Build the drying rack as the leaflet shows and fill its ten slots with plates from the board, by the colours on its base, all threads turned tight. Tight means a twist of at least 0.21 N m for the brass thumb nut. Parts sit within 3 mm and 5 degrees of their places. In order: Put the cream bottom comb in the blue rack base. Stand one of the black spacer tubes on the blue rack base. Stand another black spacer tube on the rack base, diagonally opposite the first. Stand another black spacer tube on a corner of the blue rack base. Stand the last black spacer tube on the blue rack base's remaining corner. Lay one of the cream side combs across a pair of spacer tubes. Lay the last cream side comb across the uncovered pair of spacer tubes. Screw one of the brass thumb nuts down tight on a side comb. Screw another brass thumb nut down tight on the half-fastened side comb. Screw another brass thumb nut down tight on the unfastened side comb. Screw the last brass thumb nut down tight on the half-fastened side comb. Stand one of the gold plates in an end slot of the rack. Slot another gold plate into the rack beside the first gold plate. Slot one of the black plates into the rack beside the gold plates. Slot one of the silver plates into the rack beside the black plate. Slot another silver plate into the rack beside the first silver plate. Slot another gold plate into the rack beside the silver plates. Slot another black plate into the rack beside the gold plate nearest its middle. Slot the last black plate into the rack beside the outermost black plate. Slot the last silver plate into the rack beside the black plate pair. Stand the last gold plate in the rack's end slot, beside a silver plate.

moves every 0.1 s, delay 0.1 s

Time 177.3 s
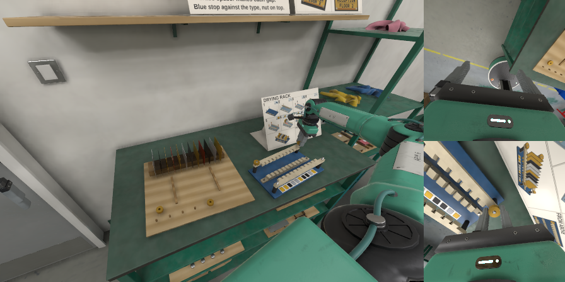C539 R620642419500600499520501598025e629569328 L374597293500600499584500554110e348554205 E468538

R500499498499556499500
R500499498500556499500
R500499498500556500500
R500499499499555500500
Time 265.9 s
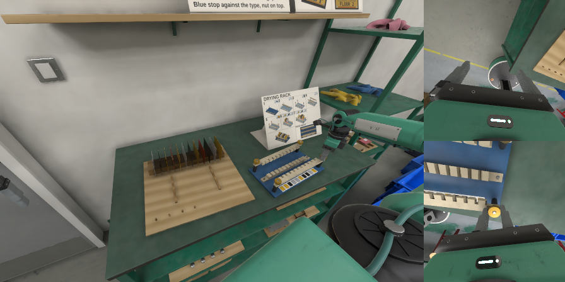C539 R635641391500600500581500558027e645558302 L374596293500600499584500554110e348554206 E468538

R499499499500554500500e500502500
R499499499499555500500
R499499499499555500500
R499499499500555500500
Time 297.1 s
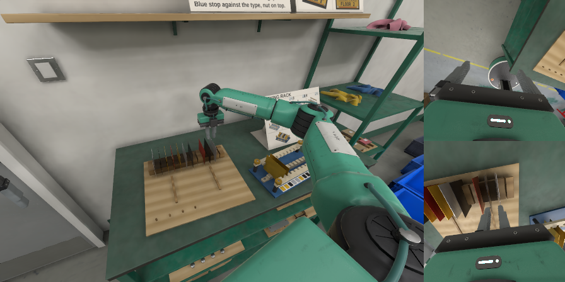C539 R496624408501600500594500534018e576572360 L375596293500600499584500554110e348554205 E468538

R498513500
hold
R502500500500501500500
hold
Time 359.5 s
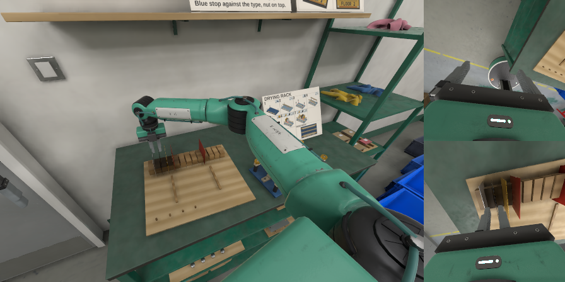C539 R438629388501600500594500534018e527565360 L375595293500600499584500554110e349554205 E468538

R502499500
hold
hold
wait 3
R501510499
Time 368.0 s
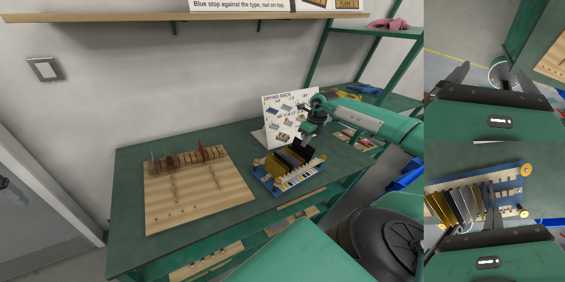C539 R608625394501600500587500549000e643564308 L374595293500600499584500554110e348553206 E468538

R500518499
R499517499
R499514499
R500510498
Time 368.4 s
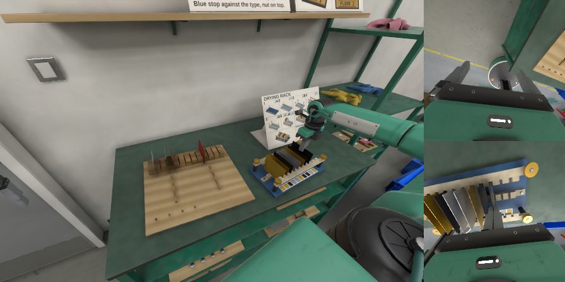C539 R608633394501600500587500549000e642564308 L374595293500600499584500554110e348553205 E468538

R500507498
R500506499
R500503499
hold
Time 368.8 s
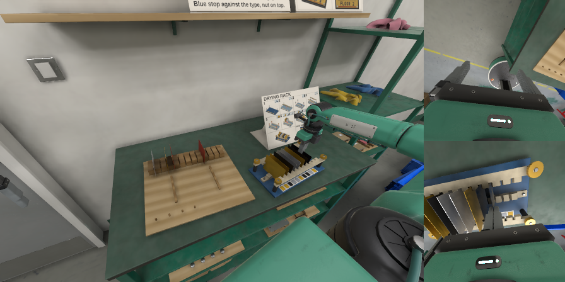C539 R608635394501600500587500549000e642564309 L374595293500600499584500554110e348553206 E468538

hold
R500500499500500500513
hold
hold
hold
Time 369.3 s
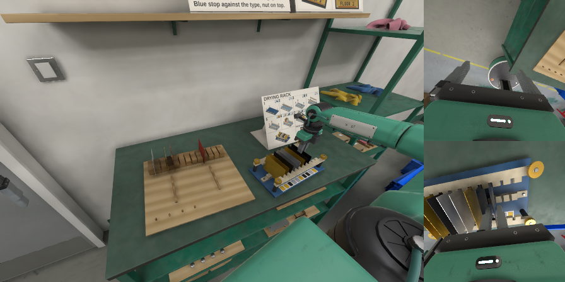C539 R608636394501600500587500549013e642564309 L374596293500600499584500554110e348553205 E468538

hold
hold
R500486498
R497474498
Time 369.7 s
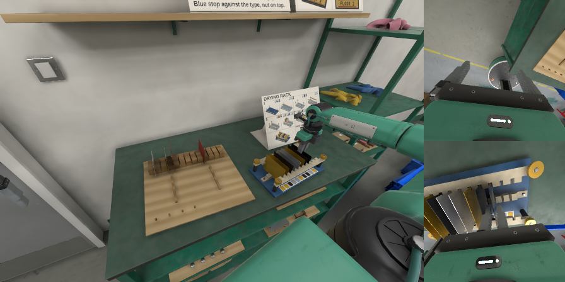C539 R608635394501600500587500549013e642564308 L374595293500600499584500554110e348553206 E468538

R480469498
R461474497500501500505
R448482497
R444490496500502500500
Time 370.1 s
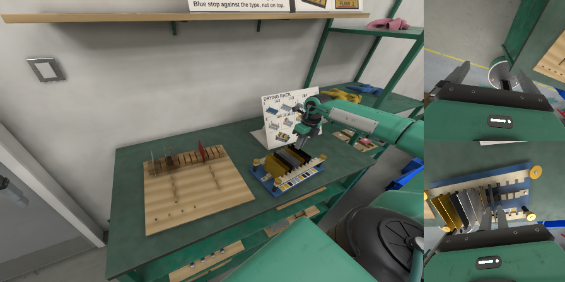C539 R600625394500600500588500548018e641564310 L374595293500600499584500554110e348553206 E468538

R443494496
R443496496500501500500
R443497497500501500500
R442497496500502500500e476495532 Le501500501
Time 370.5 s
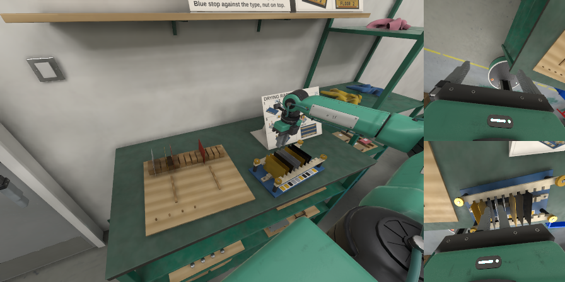C539 R574623393501600500589499546018e633563323 L374595293500600499584500554110e348553206 E468538

R443497496
R443496497500501500500
R443499496500501501500
R443498496500502501500
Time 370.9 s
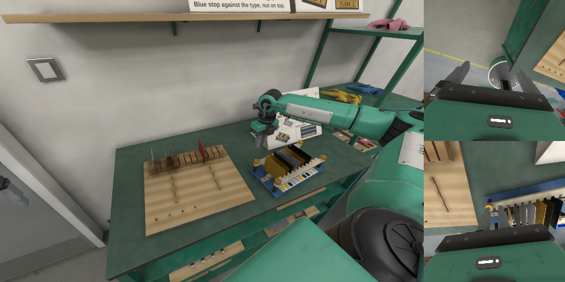C539 R553622392501600500590499544018e625562333 L374596293500600499584500554110e348554205 E468538

R443497496e463494531
R443497497500501500500
R443497497500501500500
R443497496500502500500
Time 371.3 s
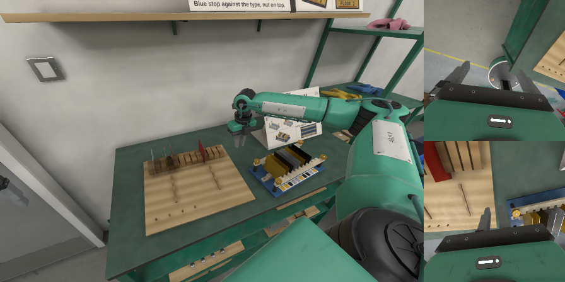C539 R529621391501600500591499542018e611559345 L374595293500600499584500554110e348553205 E468538

R444497496
R443498496501501501500
R444498497501502501500e452497520
R443498497e449496518
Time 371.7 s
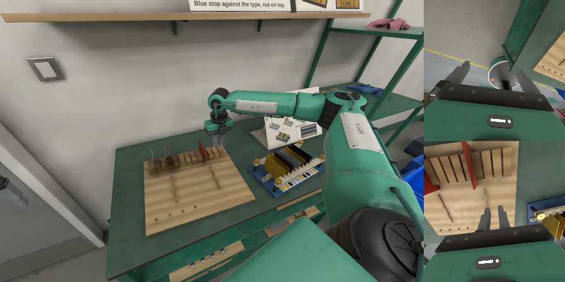C539 R502621389501600500592499540018e587558357 L375595293500600499584500554110e348553205 E468538

R443497497500501500500e445496516
R443497497500501500500
R443497497500502500500
R444498496
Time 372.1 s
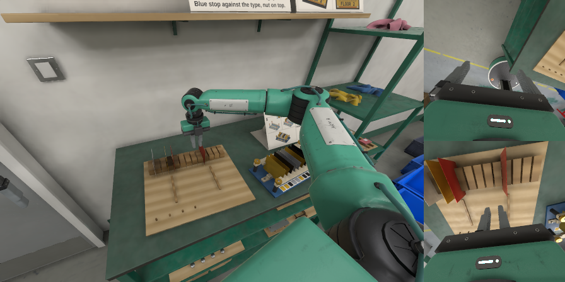C539 R479620388501600500592499538018e565557362 L375596293500600499584500554110e348553205 E468538

R444498496501502501500
R443498497
R443499497
R444502497500501500500
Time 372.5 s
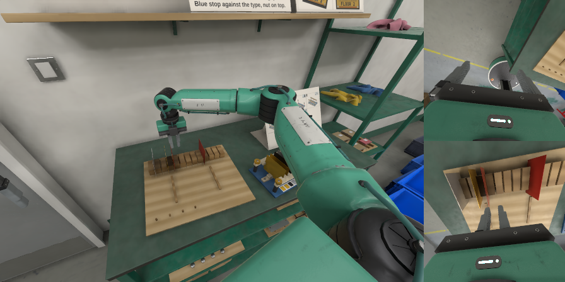C539 R455620387501600500593499536018e542558362 L375596293500600499584500554110e348553205 E468538

R446507497500502500500
R451511498
R468517499501501501500
R486520499
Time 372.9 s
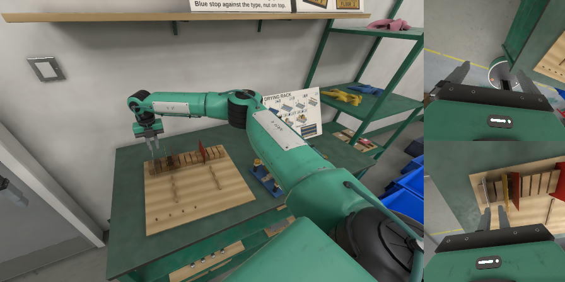C539 R433624386501600500594499534018e521561358 L375596293500600499584500554110e349553205 E468538

R499514501
hold
hold
hold
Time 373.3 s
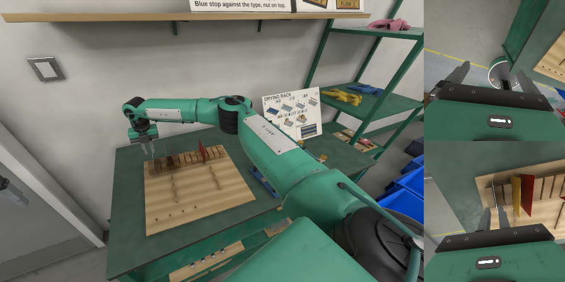C539 R431629386501600500594499534018e520563357 L375596293500600499584500554110e348553205 E468538

hold
hold
hold
R504500500
hold
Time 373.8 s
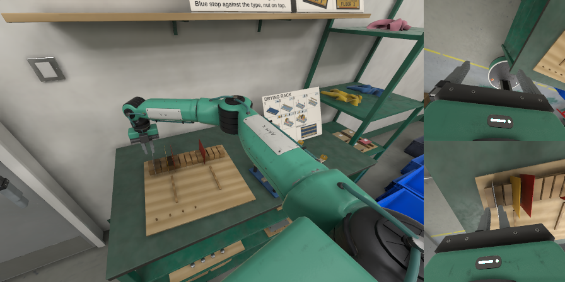C539 R431629386501600500594499534018e520563357 L375596293500600499584500554110e349553205 E468538

hold
hold
hold
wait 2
R501510499
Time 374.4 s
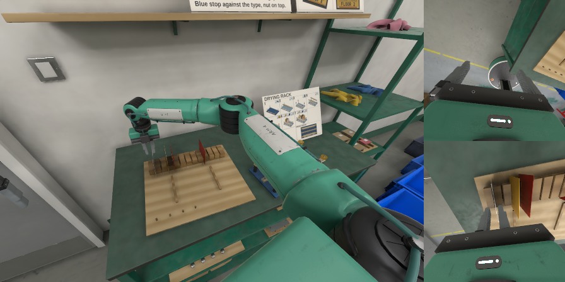C539 R432629386501600500594499534018e521563358 L375596293500600499584500554110e349553205 E468538

R501520499
R501524500
R501518500
R502510499
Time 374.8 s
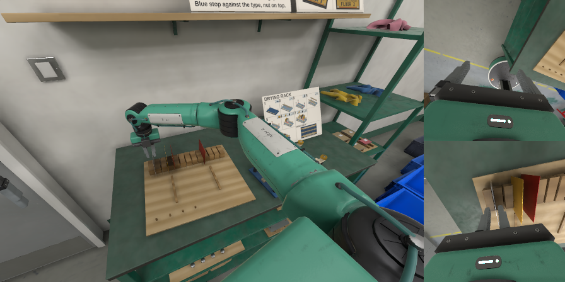C539 R432637386501600500594499534018e520568357 L375596293500600499584500554110e349553205 E468538

hold
R502499500
R501499500500500500482
hold
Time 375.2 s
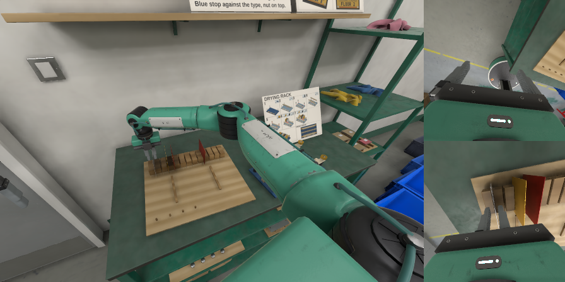C539 R432638386501600500594499534018e520568357 L375596293500600499584500554110e349553205 E468538

hold
hold
hold
hold
R502487499
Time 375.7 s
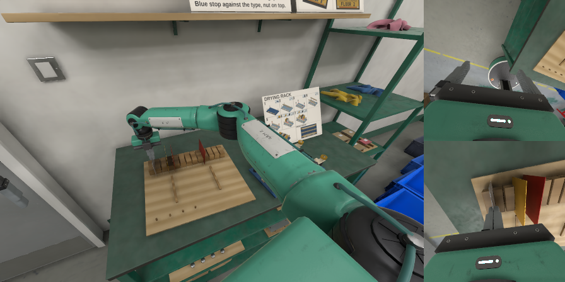C539 R432638386501600500594499534000e520568357 L375596293500600499584500554110e349553205 E468538

R502473499
R503459500
R507453499
R517450500e514473504
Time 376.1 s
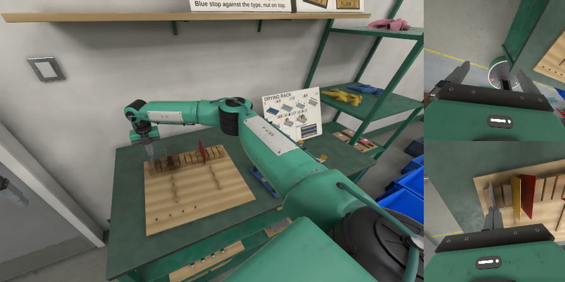C539 R432627386501600501594499534000e522561358 L375596293500600499584500554110e349553205 E468538

R529453501500499500500
R542462502
R551473502500499500500
R557484503499499500500
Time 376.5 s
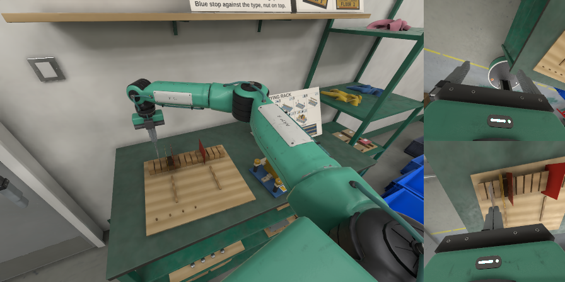C539 R445609387500600501594499535000e538552362 L375596293500600499584500554110e349553205 E468538

R559490503499498500500
R559496503
R559498502500498500500
R559500502
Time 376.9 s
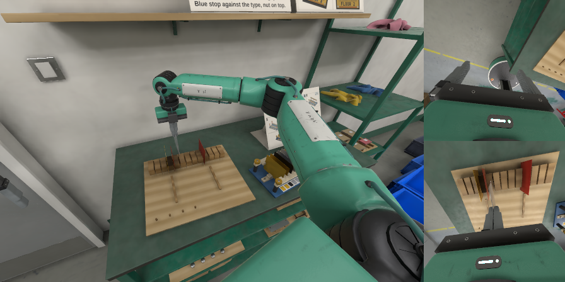C539 R468606388500600501593500537000e562552362 L375596293500600499584500554110e348553205 E468538

R559500502
R558500503499499499500e547500490
R558499503499498499500
R558499502500498500500
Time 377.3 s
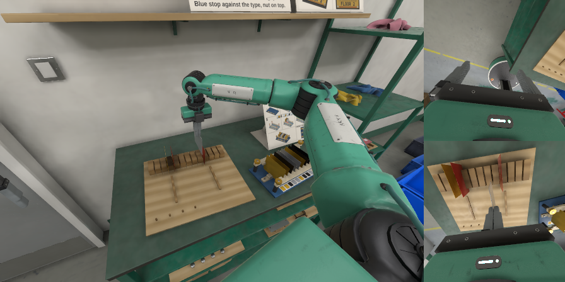C539 R489606389500600501592500538000e578552359 L375596293500600499584500554110e348553205 E468538

R558500502500498500500
R558499502
R557499502500499499500
R558499502500499499500
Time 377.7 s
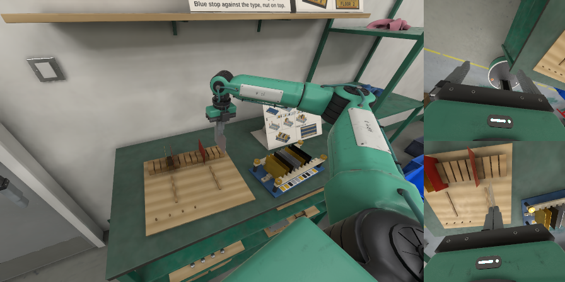C539 R513606391500600500591500541000e598554352 L375596293500600499584500554110e348554205 E468538

R558499502500498500500
R557499502
R557499502500499500500
R557499502500499499500
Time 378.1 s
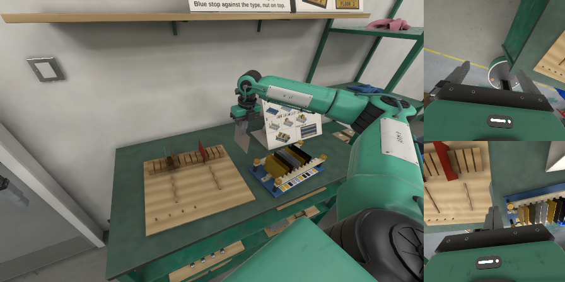C539 R540606393500600500590500543000e619558338 L374596293500600499584500554110e348554205 E468538

R557499502500498499500
R557499503
R557499503500499500500
R557500502500498500500
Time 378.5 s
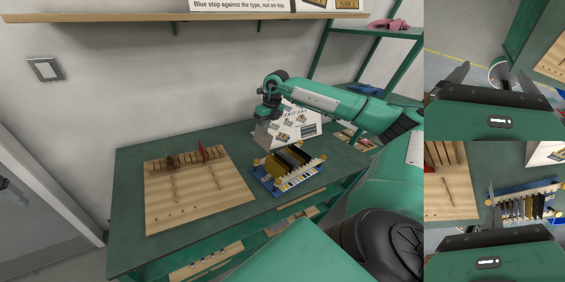C539 R564606394500600500590500545000e630561327 L374596293500600499584500554110e348554205 E468538

R557499502
R557499502500499499500
R556499502500499499500
R557500502
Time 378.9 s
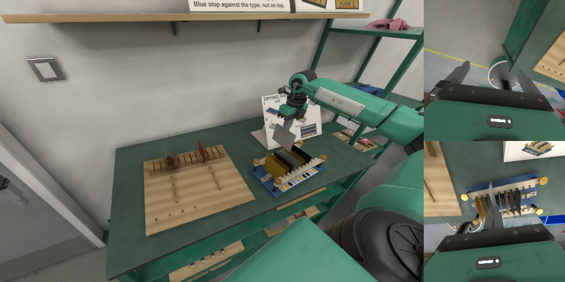C539 R587606396500600500588500547000e638563316 L374596293500600499584500554110e348554205 E468538

R555502502500498500500e510507483 Le500500503
R549514502
R539526502
R524531500
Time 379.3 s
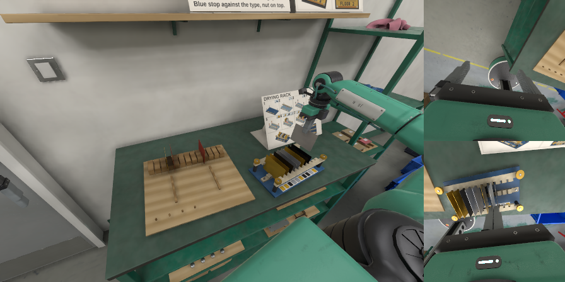C539 R609610398500600500588500548000e641565310 L374595293500600499584500554110e348553206 E468538

R510526499
R502517498
R500508499
R499502499
